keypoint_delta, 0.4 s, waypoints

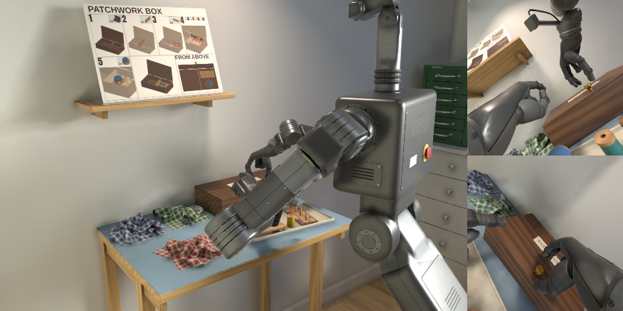R 85 483 1487, -9 99 6, -83 -10 56, 50, tips 15 14 124, 24 79 125, 6 80 126, -10 40 66, -21 39 59. L 20 493 1351, -37 53 76, 22 85 -48, 0, tips 33 -78 94, 29 -110 121, 5 -40 64, -10 -38 59, -22 -37 55. Base. Camera 604, 0 26 97, 100 2 0

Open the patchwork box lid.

R498520502496499503503500497t500500500i500500500m500500500r500500500l500500500 L500500500t500500500i500500500m500501500r500500500l500501500
